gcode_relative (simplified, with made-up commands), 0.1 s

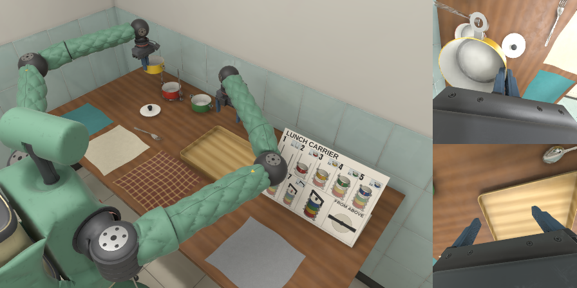R 878 41 949, 0 0 -100, 0 -100 0, 110. L 819 548 1032, 0 0 -100, -100 -7 0, 4. Base. Camera -102 -771 1931, 55 49 -68, 67 -75 -1

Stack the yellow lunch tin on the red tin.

T2 G91 G1 X11.0 Y-0.8 Z0.1 A-0.1 B0.2 C-1.1 S0.0
